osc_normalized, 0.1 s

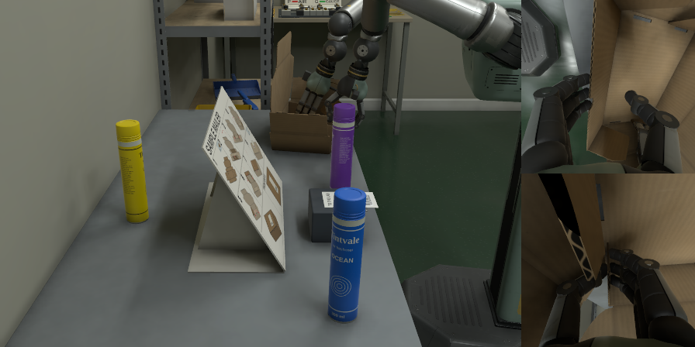R 608 -144 45, 39 -1 -92, 2 100 0, 0, tips 0 -7 143, 23 9 147, 0 7 146, -23 5 146. L 476 -2 67, 26 0 -96, 96 6 26, 50, tips 0 35 145, 23 -32 146, 0 -33 146, -23 -33 146. Base. Camera 378 1672 624, 19 -89 -40, -98 -20 -1

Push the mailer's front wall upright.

[0.000, 0.002, 0.001, 0.000, 0.000, 0.000, 1.00, 0.000, 0.000, 0.000, 0.000, 0.000, 0.000, 0.000, 0.000, 0.000, 0.000, 0.000, 0.000, 0.053, -0.002, 0.006, -0.006, 0.045, -0.005, 0.20, 0.000, 0.000, 0.000, 0.000, 0.000, 0.000, 0.000, 0.000, 0.000, 0.000, 0.000, 0.000, 0.000, 0.000, 0.000]
